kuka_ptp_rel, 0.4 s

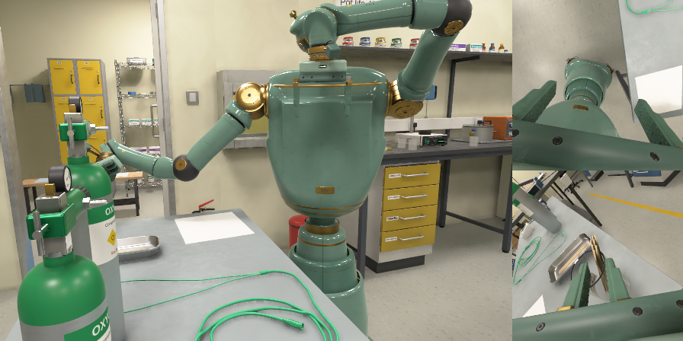R joints 30 38 94 70 112 -157 -172, 298 -701 929, 89 18 -43, 1 -92 -38, 22. L joints 135 10 -94 103 158 -102 122, 348 -23 1148, 0 0 -100, 0 -100 0, 110. Torso joints 303. Base. Camera 1227 -61 1159, -97 -14 -18, -14 99 -2

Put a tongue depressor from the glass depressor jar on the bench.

R: PTP_REL {A1 0.81, A2 -0.52, A3 0.78, A4 -0.07, A5 -1.01, A6 -0.71, A7 -0.68}
L: PTP_REL {A1 -0.21, A2 0.02, A3 -0.07, A4 0.04, A5 -0.20, A6 0.10, A7 -0.06}
SET_torso({t1 1.0})
